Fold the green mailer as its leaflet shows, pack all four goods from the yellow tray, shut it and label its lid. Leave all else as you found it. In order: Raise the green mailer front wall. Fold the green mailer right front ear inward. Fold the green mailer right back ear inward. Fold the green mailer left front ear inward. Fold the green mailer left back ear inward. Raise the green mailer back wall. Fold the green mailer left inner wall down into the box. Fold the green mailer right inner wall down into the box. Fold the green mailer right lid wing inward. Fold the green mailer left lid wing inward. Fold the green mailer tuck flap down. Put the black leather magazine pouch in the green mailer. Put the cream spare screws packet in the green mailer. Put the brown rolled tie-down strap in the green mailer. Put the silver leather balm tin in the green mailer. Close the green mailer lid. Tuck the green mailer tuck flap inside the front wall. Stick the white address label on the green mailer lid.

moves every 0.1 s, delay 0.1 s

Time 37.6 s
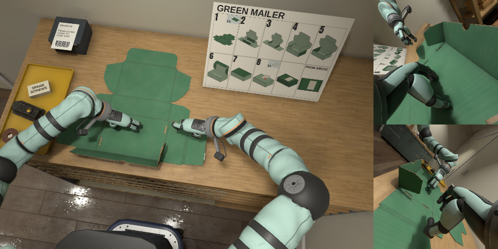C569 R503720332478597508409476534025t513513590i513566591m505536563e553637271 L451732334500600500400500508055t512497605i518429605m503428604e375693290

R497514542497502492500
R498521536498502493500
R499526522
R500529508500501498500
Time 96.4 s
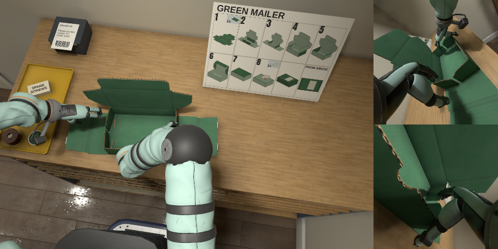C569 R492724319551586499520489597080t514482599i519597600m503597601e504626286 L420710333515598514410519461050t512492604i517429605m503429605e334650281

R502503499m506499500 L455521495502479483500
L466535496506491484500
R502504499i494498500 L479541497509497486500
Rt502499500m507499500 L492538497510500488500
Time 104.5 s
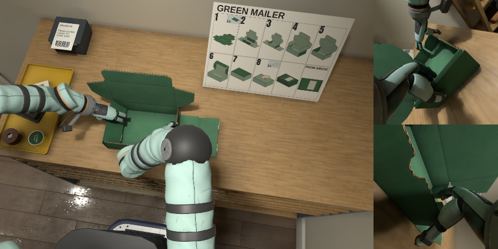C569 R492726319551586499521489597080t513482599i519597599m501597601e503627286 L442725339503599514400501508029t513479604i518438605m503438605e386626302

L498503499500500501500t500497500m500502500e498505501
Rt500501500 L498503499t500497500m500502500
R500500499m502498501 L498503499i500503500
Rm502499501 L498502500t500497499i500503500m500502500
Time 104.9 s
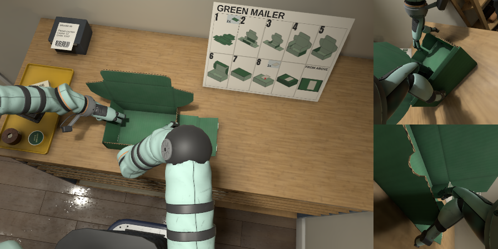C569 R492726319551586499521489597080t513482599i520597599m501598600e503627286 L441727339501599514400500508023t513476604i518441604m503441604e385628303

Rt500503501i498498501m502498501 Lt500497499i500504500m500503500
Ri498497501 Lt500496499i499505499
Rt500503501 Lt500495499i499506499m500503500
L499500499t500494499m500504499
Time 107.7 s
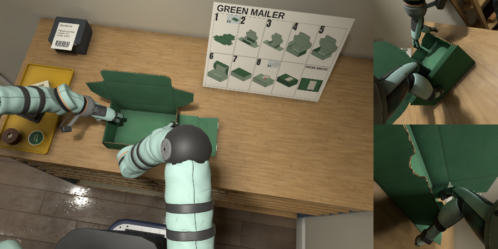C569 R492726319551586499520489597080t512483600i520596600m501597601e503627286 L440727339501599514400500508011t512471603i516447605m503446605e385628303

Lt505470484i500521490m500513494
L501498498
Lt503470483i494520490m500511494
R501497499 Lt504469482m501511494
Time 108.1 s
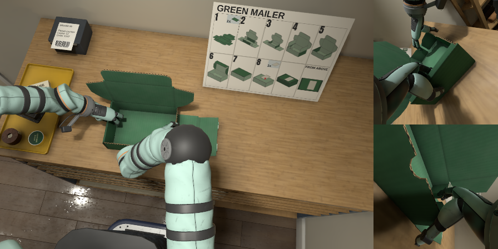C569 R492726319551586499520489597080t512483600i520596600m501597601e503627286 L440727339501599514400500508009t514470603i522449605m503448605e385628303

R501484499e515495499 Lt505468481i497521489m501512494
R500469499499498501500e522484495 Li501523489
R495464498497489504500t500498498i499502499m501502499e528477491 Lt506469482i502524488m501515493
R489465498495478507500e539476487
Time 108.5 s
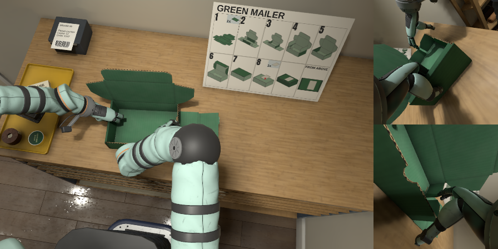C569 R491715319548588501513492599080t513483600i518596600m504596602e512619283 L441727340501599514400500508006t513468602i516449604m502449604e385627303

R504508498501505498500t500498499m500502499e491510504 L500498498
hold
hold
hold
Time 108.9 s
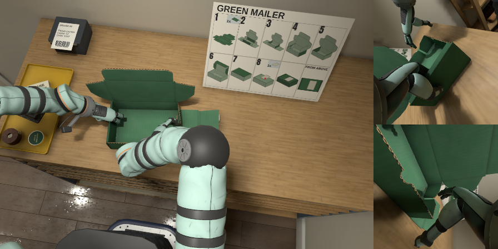C569 R492717319550587499517491598080t513482599i518597599m504598601e510621284 L440727340501599514400500508006t514467602i517449604m501449604e385627303

L501498497
R499496497500497502500
R494490498498486505500
R488484499495475507500 Lt503469482i500525488
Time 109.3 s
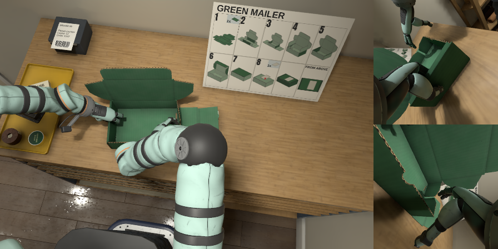C569 R491716319548588501513492599080t513482599i518597599m504598601e514620283 L441727339501599514400500508006t514467602i517448604m501450604e385627303

R484480499493467510500
R483479498492463512500
R483485498492461512500e546499483
R483491500491461513500e535500485
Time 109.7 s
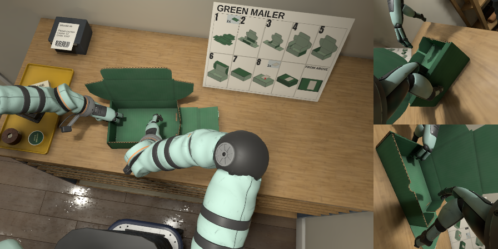C569 R483709319531594511463501593080t513482599i518597599m504598601e534616276 L441727339501599514400500508005t514467602i516449605m501450604e385627303

R482493500491461513500e520497489
R481495500491461513500
R480495502492462513500 Lt502470483i500525487
R481492504494465513500e444475507
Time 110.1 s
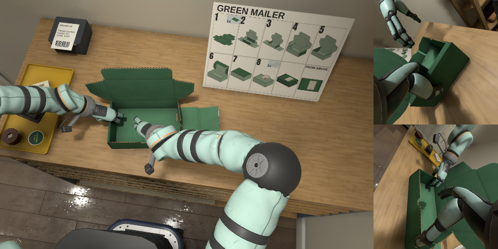C569 R474707319506599509417500556080t513481599i518597599m504598601e530609274 L441727339501599514400500508005t514467602i516449605m501450604e385627303

R484491504494469511500e461495509
R488495500493473508500e484514512
R495498498495484505500
hold
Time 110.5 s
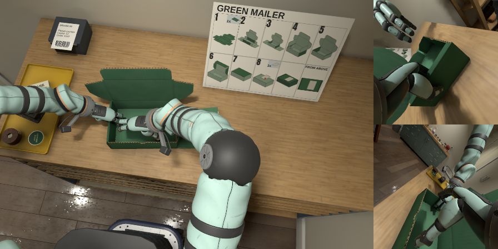C569 R467705320489599498402490514080t513481599i518597599m504598601e521610278 L440727339501599514400500508005t513467602i517449605m501450604e385627303

hold
hold
hold
hold
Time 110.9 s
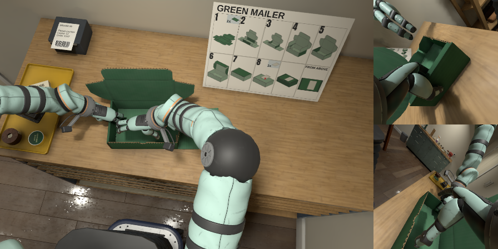C569 R468705320489599498402489514080t513481599i518597599m504598601e521610278 L441727339501599514400500508005t513467602i517449605m501450604e385627303

R500498500
hold
R500498499
hold
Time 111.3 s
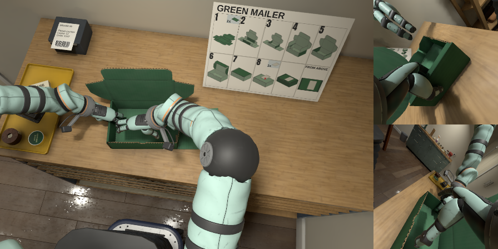C569 R467704320489599498402489514080t513481599i518597599m504598601e520610278 L441727339501599514400500508005t513467602i517449605m501450604e385627303

hold
Ri500499501
Rt500502501i500497502m500499501 Lt501470483m503514492
Rt500505503i500495504m500496503
Rt500507504i500493504m500493504
Rt500506503i500494503m500493503
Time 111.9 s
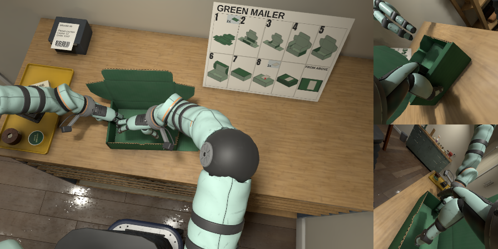C569 R467705320489599498402489514080t513486602i518592603m504593604e520610278 L441727339501599514400500508005t513467603i518450605m505449604e385627303

Rt500504502m500495502
Rm500498501
hold
hold
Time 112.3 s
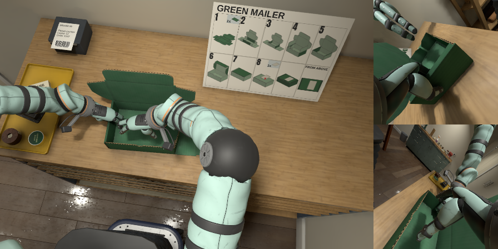C569 R467704320489599498402489514080t513489603i518589604m504590605e520610278 L441727339501599514400500508005t512467603i518450605m505450604e385627303

hold
R485504500t500510501i500490501m500494500e495511507
R471510502t500516501i500485501m500488500e490518511
R468511503t500515501i500486501m500488500e486520512
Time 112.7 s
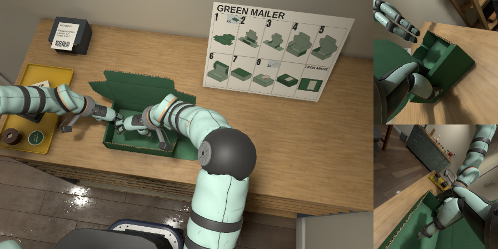C569 R459708321489599498402490514066t513501604i518577605m504582605e518613280 L441727339501599514400500508005t512467603i518451604m505449604e385627303

R471510502t500507500i500495500m500488500e484517510 Lt504470483i499522488
R481506501501500500500t500505500i500495500m500495500e489511506
R491501499m500495500
R497499498t500505500m500499500
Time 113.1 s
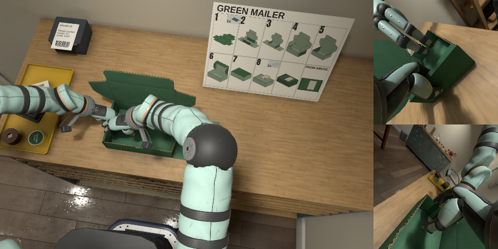C569 R452710322489599498402490514053t513507604i518571605m504573605e514618283 L441727339501599514400500508005t512467603i517451604m505450604e385627303

Rt501515499i500492500m500495500
Rt500502500i500498500m500499500
Rt500497500i500501500m500498500
hold
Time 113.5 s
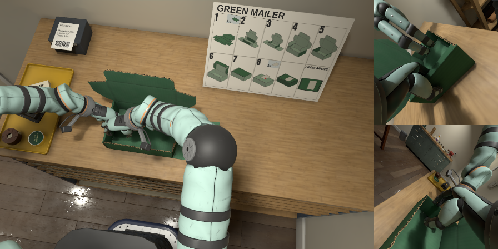C569 R452710322489599499402490514047t513511604i518569605m504571605e513618283 L441727339501599514400500508005t512467603i517451604m505449604e385627303

hold
R501498498 Lt505470482
R502498498
hold
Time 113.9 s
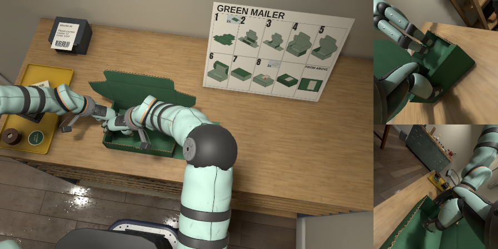C569 R452710322489599499402490514049t513509604i518570605m504570605e514618282 L441727339501599514400500508005t512467603i517451604m505450604e385627303

hold
hold
R491504499500502500500
R484509499499504500500
R488508499500503500500
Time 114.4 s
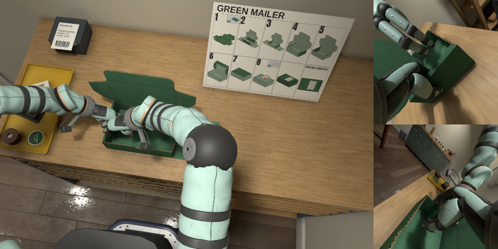C569 R450712322489599498402490516049t513509604i518570605m504570605e511620284 L441727339501599514400500508005t512467602i517451604m505449604e385627303

R495506499
R499506498 Lt506470483
R500504499
Rm500501500
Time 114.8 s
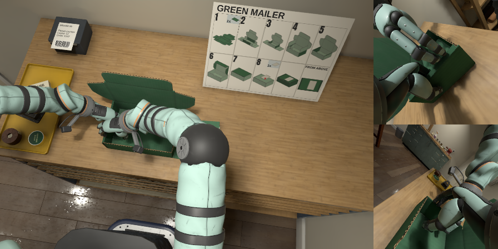C569 R447715322489599499402489518049t513509604i518571605m504570605e511622284 L440727339501599514400500508004t512467603i517451604m505450604e385628303

hold
hold
R500500498m499502501
R500498498
R499498499m499503501
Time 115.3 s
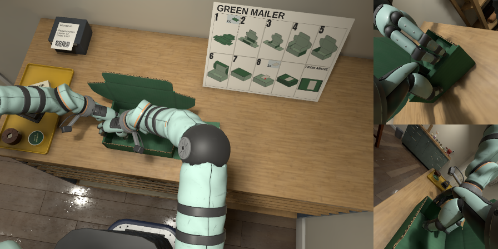C569 R447715322489599499402489518049t513508604i518571605m503570605e511622284 L441727339501599514400500508004t512467603i517451604m505450604e385628303

hold
R500501499
R500502499
Lt507470482m499515491
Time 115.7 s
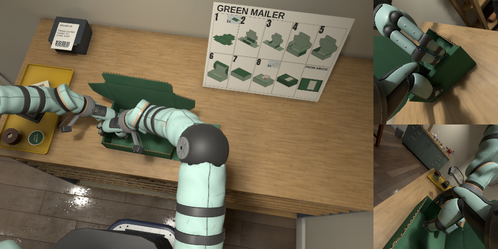C569 R447715322489599499402489518049t513508604i518571605m503570605e511622284 L440727339501599514400500508004t512467603i517451604m505450604e385628303

R500502498m500504500
hold
Rm500504501 Lm496516491
Ri500498500
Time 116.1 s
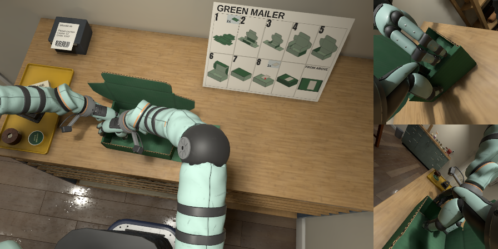C569 R447715322488599499402489518050t513508604i518572605m503570605e511622284 L441727339501599514400500508003t513467602i517452604m508451603e385628303

hold
R501500499
R501497499i500497500
R499496498499501499500
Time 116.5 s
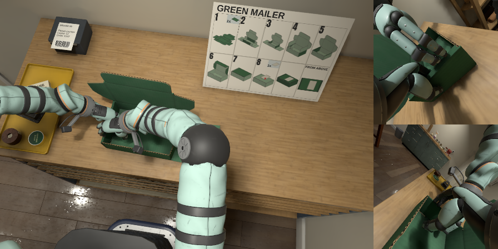C569 R447715322489599499402489518050t513508604i518572605m504570605e511622284 L441727339501599514400500508003t512467602i517452604m507451603e385628303

R497498497500503499500i500499500
R497500497500503500500i500501500 Lt508470482i499520489
R498502498
R499503498
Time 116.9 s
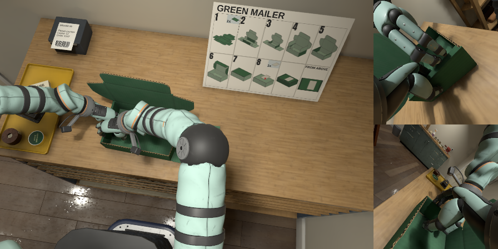C569 R446715322489599499403489521049t513508604i518570605m503571605e511622284 L440727339501599514400500508003t513467603i518452604m507451603e385627303

hold
hold
Li498519490
R501503498m501502501
hold
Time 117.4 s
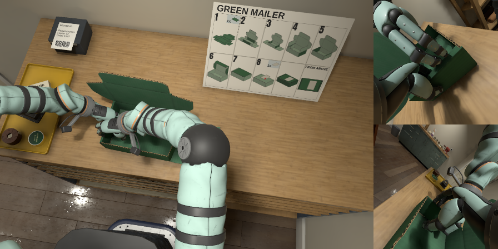C569 R446715322488599499403489522050t513508604i518570605m503571605e511622284 L441727339501599514400500508003t513467603i518452604m507451603e385628303

hold
R500503498 Lt508469481
hold
hold
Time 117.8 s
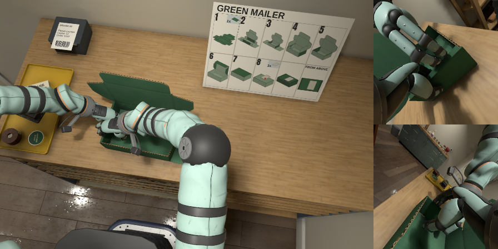C569 R446715322488599499403488522050t513508604i518570605m503571605e512622284 L441727339501599514400500508003t513467603i518452604m507451603e385628303

Lt508472484i498517491m497515492
R500504498 Lt508478489i499512494m497512494
Lt507485494i499508497m497508497
Rm501502502 Lt506490497i498503499m499504499
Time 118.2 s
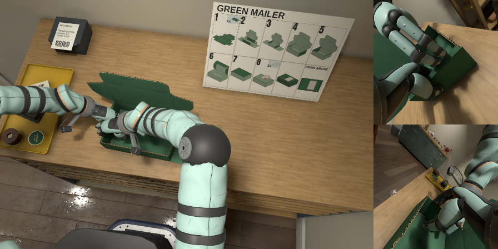C569 R446715322488599499403488522049t513508604i518570605m503571605e512623284 L441727339501599514400500508004t514468603i519452604m505451604e385628303

Lt504493498i498502499m499503499
Rm501502502 Lt503494498i499501499m500501499
Lt501495498i500500499
R500504497 Lt501496498i500499500m500501499
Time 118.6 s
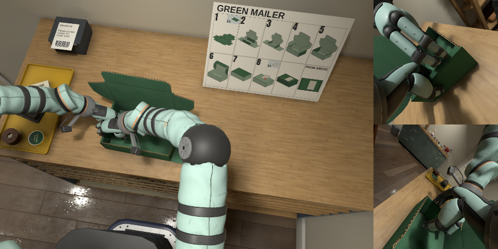C569 R446715322488599499403488522049t513508604i518570605m504570605e512623284 L441727339501599514400500508007t515470604i518451604m503449604e385628303

Lt500497499m500501500
R501507497 Lt500496499
R501510497
R502511497m501503502
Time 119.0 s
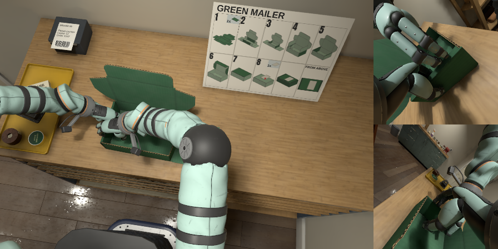C569 R446715322487599500403488522050t513508604i518571605m503571605e512623285 L441727339501599514400500508009t514471604i518450604m503449605e385628303

R501512498 Lt501496499i500501500
R501512498
R501513498i500495501 Lt501496499
R502513498i500492502m500502500
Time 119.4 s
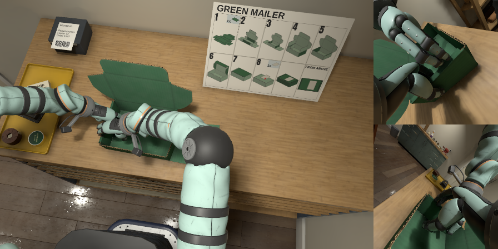C569 R446716322486599499403486522055t513508604i517579604m504573607e513625285 L440727339501599514400500508010t514472604i518451604m503449605e385628303

R502513498i501488502m499499499
R502513498i501483502m499498499 Lt500494498
R503512497i501478502m499498499
R504512497i500473501
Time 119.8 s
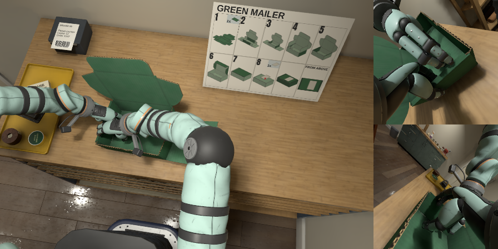C569 R446717322485599499403485522058t513508604i518586604m504572606e514626285 L440727339501599514400500508010t513473604i518451604m503450605e385628303

R504513497i500470501
Ri500467500 Lt500495499
R503513497i500464499
Ri500462498
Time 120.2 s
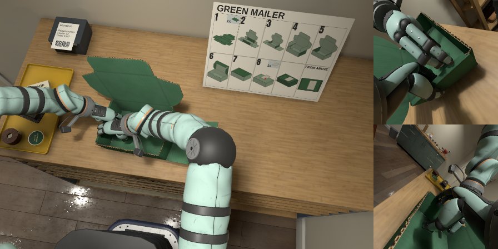C569 R446717322484599500404484522057t513508604i518585604m503571605e515627285 L440727339501599514400500508010t513473604i518451604m503449605e385628303

Ri500460497
Ri500459495
R503516497i499459494
R503518497i499461493 Lt501497499
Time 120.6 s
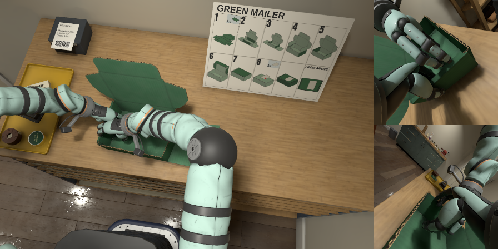C569 R446716322483598500404483522049t513508604i518572604m503568605e516627285 L441727339501599514400500508010t513471604i518449605m503448605e385628303

R503519497 Lt501499500m500504499
R502518498i499471495
Rm501506501 Lm500503499
R503517497i499473496m501508501
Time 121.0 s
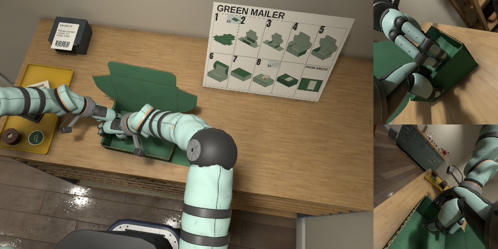C569 R446716322483599499404484522046t513508604i518568604m503565604e515626285 L441727339501599514400500508010t513470604i518449605m503447606e385628303

Ri499474496m501509501
Ri499475496m500510501
Ri499475496m500510501
R503517497i499476497m500511502
hold
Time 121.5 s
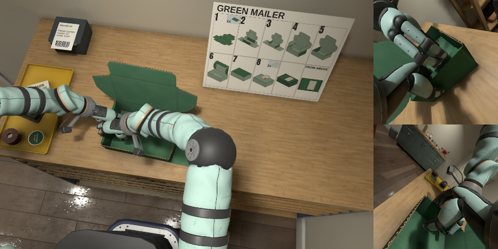C569 R446716322484599499404484522047t513508604i517568605m504568605e514626285 L441727339501599514400500508010t513471604i518449605m503448606e385628303

R503516498i500476497m500511502
Ri500477496 Lm501504499
Ri500477496
Rm499511501
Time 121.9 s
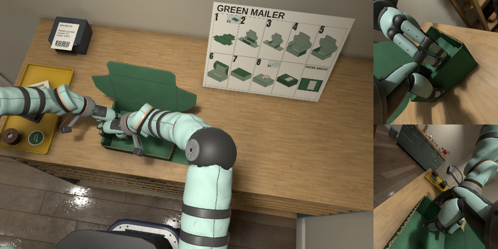C569 R446716322484599500404485522048t513508604i518569606m504569605e514625285 L441726339501599514400500508009t514471604i518450605m504449606e385628303

Ri499478496
R503516497
Ri499479496
Rm499511501
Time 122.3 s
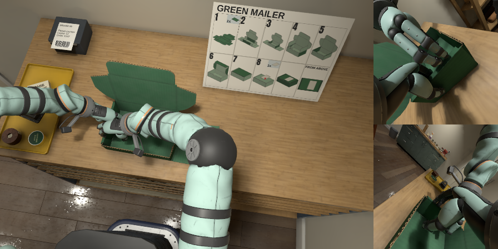C569 R447716322484599500404485522049t513508604i518569606m504570605e515625285 L441726339501599514400500508009t514471604i518450605m504449606e385628303

Rm499511501
Ri500479496
hold
Rm499511501
Ri500480497m499512502
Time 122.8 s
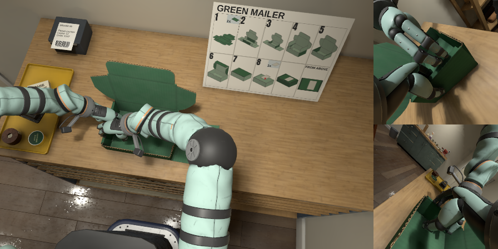C569 R447716322484599500404485522049t513508604i518569605m504570605e515625285 L441726339501599514400500508009t514471604i518450605m504449606e385628303

hold
Lt499498499i500502500m500503498
Lt499496499i500503500
Ri499481497
Lt500495499i499503499m500504499
hold
Rm499512502 Li500503499
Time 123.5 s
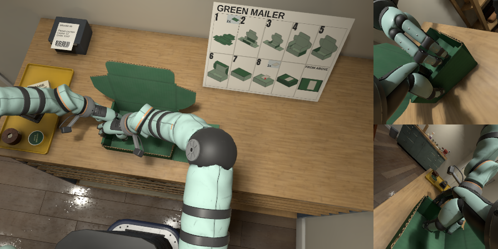C569 R447716321485599500404485522049t513508604i518569605m503570605e515625285 L441726339501599514400500508008t514471605i517451605m504450605e385628303

Ri500481498 Li500503499m500504498
Ri500482498m499513502
hold
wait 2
L499500502
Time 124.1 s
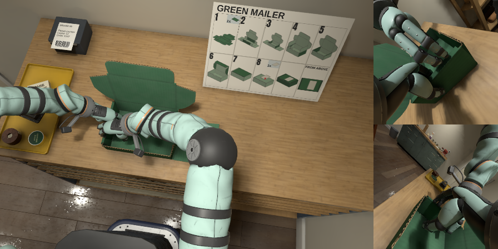C569 R447716322484599500404485522049t513508604i518570605m503571605e515625285 L441726339501599514400500508008t514472605i518451605m504451605e385628303

Rm499512502 L499501503
Ri499482498 Lt500494498
Lt500493498i500503499
R501516499 Lt500492498i500504499
